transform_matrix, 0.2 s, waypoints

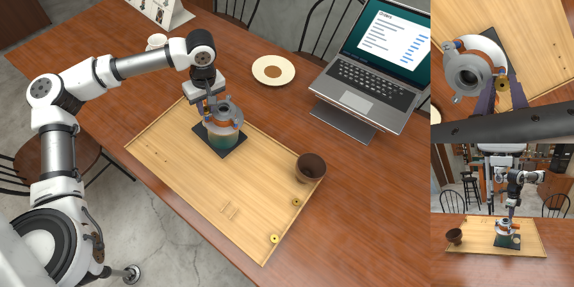R 727 87 932, 0 0 -100, -93 36 0, 23. Base. Camera 385 -250 1537, 38 34 -86, 64 -77 -2
matrix: -0.365 -0.931 -0.005 0.727 -0.931 0.365 -0.002 0.087 0.003 0.004 -1.000 0.932; gripper: 0.023
base: 0.000 0.000 0.000

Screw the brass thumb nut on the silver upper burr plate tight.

matrix: -0.978 -0.209 -0.002 0.728 -0.209 0.978 0.000 0.087 0.002 0.000 -1.000 0.932; gripper: 0.017
